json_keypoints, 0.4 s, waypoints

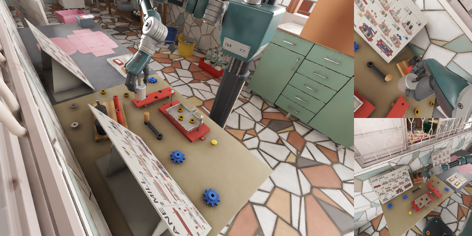R 545 -156 172, 0 -1 -100, 100 7 0, 42, tips 15 16 125, 24 73 126, 7 73 126, -10 43 56, -22 42 51. Base. Camera 905 317 592, -58 -41 -71, -67 74 11
{"arm": {"points": [544.9, -155.2, 291.6, 514.1, -158.1, 171.6, 576.0, -153.8, 171.6], "thumb": [15.3, 16.3, 124.6], "index": [24.2, 73.2, 125.7], "middle": [6.6, 73.5, 125.7], "ring": [-9.7, 43.4, 55.5], "little": [-22.0, 42.0, 50.7]}, "base": [0.0, 0.0, 0.000]}

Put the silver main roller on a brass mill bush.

{"arm": {"points": [477.0, -65.5, 270.8, 453.4, -69.8, 150.9, 499.9, -62.1, 150.7], "thumb": [18.0, 49.6, 115.5], "index": [21.9, 55.9, 121.5], "middle": [6.1, 56.0, 119.7], "ring": [-9.9, 43.7, 55.3], "little": [-21.5, 41.7, 51.6]}, "base": [0.0, -0.2, 0.000]}
